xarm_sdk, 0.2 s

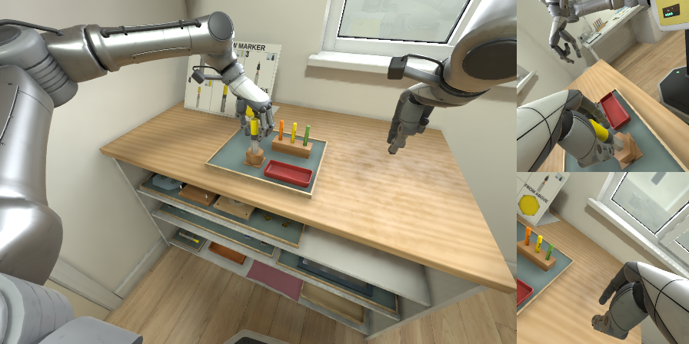R 542 -170 182, 0 0 -100, 99 -16 0, 10, tips 15 31 134, 17 69 135, 7 47 80, -11 43 71. L 614 152 114, 1 0 -100, 19 98 1, 26, tips 15 -30 134, 26 -72 136, 6 -72 136, -11 -43 71. Base. Camera 136 20 416, 72 18 -68, 24 -97 0
right.set_servo_cartesian([541.6, -170.2, 181.9, 179.9, -0.2, 80.8])
right.set_gripper_position(85)
right.move_thumb(15.4, 31.4, 134.0)
right.move_index(16.6, 68.8, 135.2)
right.move_middle(6.8, 47.3, 80.3)
right.move_ring(-10.7, 43.3, 71.4)
left.set_servo_cartesian([613.7, 152.4, 113.6, 179.6, 0.7, 169.2])
left.set_gripper_position(210)
left.move_thumb(15.1, -29.8, 134.3)
left.move_index(25.8, -71.5, 135.8)
left.move_middle(6.2, -71.8, 135.6)
left.move_ring(-10.8, -43.1, 71.5)
base.move(0.0, 0.0, 0.0)

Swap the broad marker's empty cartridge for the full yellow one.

right.set_servo_cartesian([541.5, -170.5, 181.9, 179.9, -0.2, 80.8])
right.set_gripper_position(86)
right.move_thumb(15.2, 31.2, 134.0)
right.move_index(16.4, 69.4, 135.3)
right.move_middle(6.1, 47.1, 80.1)
right.move_ring(-10.7, 43.3, 71.5)
left.set_servo_cartesian([612.8, 150.9, 113.0, 179.9, -0.1, 140.1])
left.move_thumb(15.2, -29.5, 134.3)
left.move_index(25.8, -72.3, 135.8)
left.move_ring(-10.8, -43.1, 70.7)
